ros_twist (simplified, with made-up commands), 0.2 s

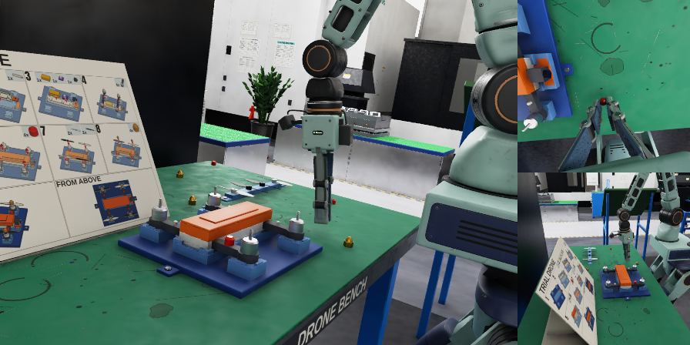R 295 32 45, -15 -2 -99, 16 -99 0, 13. Base. Camera -10 855 287, 47 -86 -21, -85 -50 13

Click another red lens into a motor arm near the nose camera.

twist: {linear: {x: 0.031, y: 0.175, z: 0.149}, angular: {x: -0.01, y: 0.02, z: -0.25}}
gripper: {position: 0.008}
cmd_vel: {linear: {x: 0.000, y: 0.000}, angular: {z: 0.00}}
